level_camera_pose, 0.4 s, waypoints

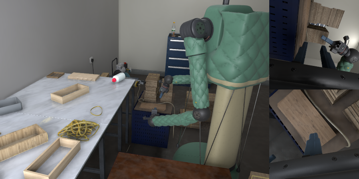R 285 906 2068, -27 94 20, 59 0 81, 0. L 216 964 1868, 17 2 98, 2 -100 2, 35. Camera 1426, 1 37 93, 100 -3 0
R571727767473594520559500581000 L554741717517502598502400502035

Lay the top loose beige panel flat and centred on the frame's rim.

R571730767473594520559500581000 L556753723516500599500400500035
